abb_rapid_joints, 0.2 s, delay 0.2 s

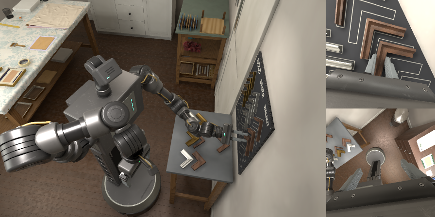R joints 163 25 -125 107 -77 61 158, 394 -233 1476, 0 0 -100, 0 -100 0, 110. L joints 28 22 -39 97 42 -24 -32, 713 282 1195, 97 14 18, 23 -67 -71, 25. Torso joints 900. Base. Camera 622 -438 2198, -31 53 -79, 87 49 -1
T_ROB_R: MoveAbsJ [163.1,24.8,-125.2,107.4,-77.2,61.2,158.1], vmax, fine, tool0;
T_ROB_R: g_MoveTo 110.0;
T_ROB_L: MoveAbsJ [27.8,22.4,-39.0,97.3,42.2,-24.4,-31.7], vmax, fine, tool0;
T_ROB_L: g_MoveTo 24.6;
Set_torso [900.0];
Set_base [0.0,0.0,0.0];

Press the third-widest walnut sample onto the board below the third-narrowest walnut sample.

T_ROB_R: MoveAbsJ [163.0,24.6,-125.3,107.2,-77.2,61.2,158.0], vmax, fine, tool0;
T_ROB_L: MoveAbsJ [28.5,22.3,-38.7,95.9,41.3,-24.1,-30.8], vmax, fine, tool0;
T_ROB_L: g_MoveTo 23.6;
